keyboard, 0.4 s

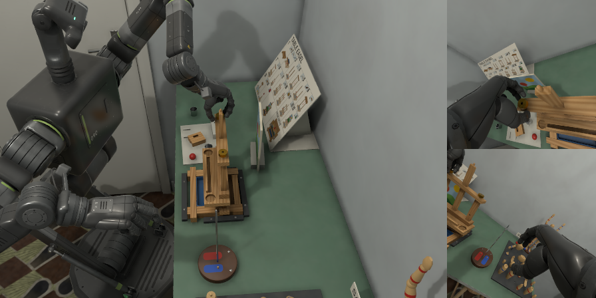R -184 711 473, 42 91 6, 90 -42 14, 46, tips 15 16 124, 24 77 125, 6 77 125, -10 40 66, -21 39 59. L -16 729 879, 1 100 0, -85 1 -53, 31, tips 15 -24 124, 24 -70 125, 6 -70 125, -10 -40 66, -21 -39 59. Base. Camera 1021, 0 71 71, 100 0 0

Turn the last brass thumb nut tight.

R> x1 L> d1 w1 q41 x3 thumb 1 -3 -1 middle 0 2 -1
